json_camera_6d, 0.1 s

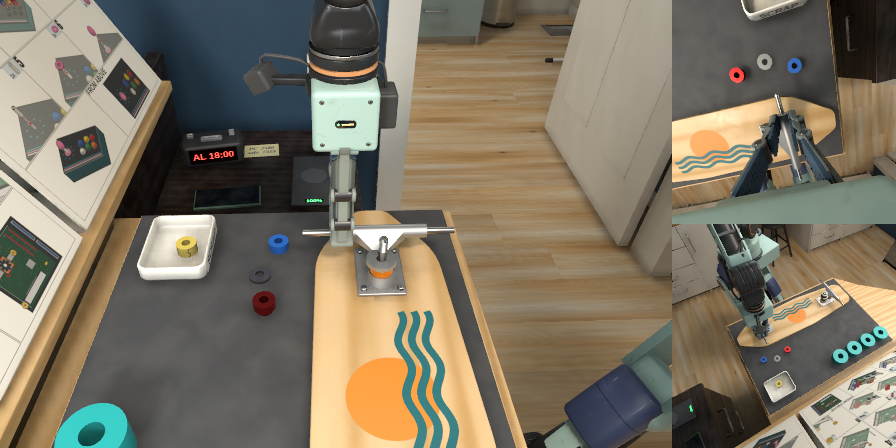R 6 -1 600, -1 77 64, -4 -64 77, 17. Base. Camera 466, 0 -77 -64
{"arm": {"position": [0.006, -0.001, 0.600], "rotation": [-0.999, 0.023, -0.036, -0.042, -0.636, 0.770], "gripper": 0.017}, "base": [0.000, 0.000, 0.000]}

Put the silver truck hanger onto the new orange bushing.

{"arm": {"position": [0.006, -0.001, 0.600], "rotation": [-0.999, 0.023, -0.036, -0.042, -0.636, 0.770], "gripper": 0.030}, "base": [0.000, 0.000, 0.000]}
